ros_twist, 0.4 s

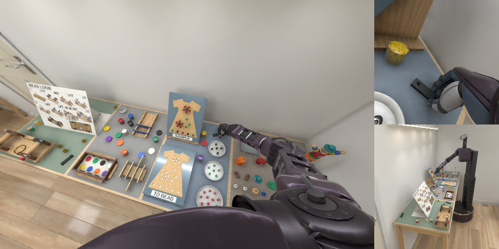R 525 -300 12, 0 0 -100, 100 4 0, 13, tips 12 25 105, 20 50 106, 6 50 105, -8 34 52, -17 33 47. Base. Head -8 55. Camera 122 -13 747, 57 -8 -82, -14 -99 0

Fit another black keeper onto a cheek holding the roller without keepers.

twist: {linear: {x: 0.002, y: 0.000, z: 0.015}, angular: {x: 0.00, y: 0.00, z: 0.00}}
gripper: {position: 0.001}
thumb: {thumb_x: 0.000, thumb_y: 0.000, thumb_z: 0.000}
index: {index_x: 0.000, index_y: 0.000, index_z: 0.000}
middle: {middle_x: 0.000, middle_y: 0.000, middle_z: 0.000}
ring: {ring_x: 0.000, ring_y: 0.000, ring_z: -0.008}
little: {little_x: -0.002, little_y: 0.000, little_z: -0.007}
cmd_vel: {linear: {x: 0.000, y: 0.000}, angular: {z: 0.000}}
head: {pan: 0.00, tilt: 0.00}
